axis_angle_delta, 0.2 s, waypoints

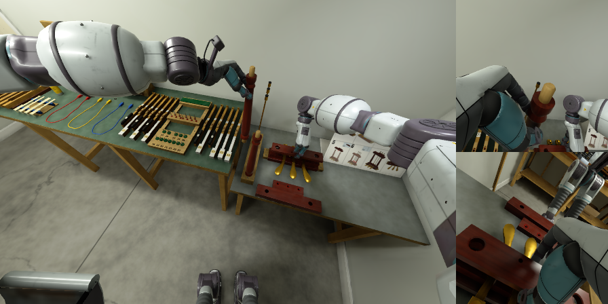R 683 -370 98, 0 0 -100, -97 25 0, 33, tips 22 21 153, 22 93 155, 9 56 79. L 657 -52 478, -6 -73 -68, -100 7 1, 10, tips 23 -37 153, 24 -79 154, 9 -56 79. Base. Camera 155 2 790, 59 2 -81, 3 -100 0

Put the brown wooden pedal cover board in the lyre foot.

right position: 0.0 0.0 -1.8; rotation: -0.08 -0.98 0.17 0.5; gripper: 1.8; thumb: 0.2 2.7 -0.5; index: 0.4 -2.6 -0.6; middle: 0.0 0.0 0.0
left position: 0.0 0.0 0.0; rotation: -0.47 0.13 -0.87 0.8; gripper: 0.0; thumb: 0.4 -2.4 -0.8; index: 0.3 2.3 -0.9; middle: 0.0 0.0 0.0
base: -0.1 0.0 0.0
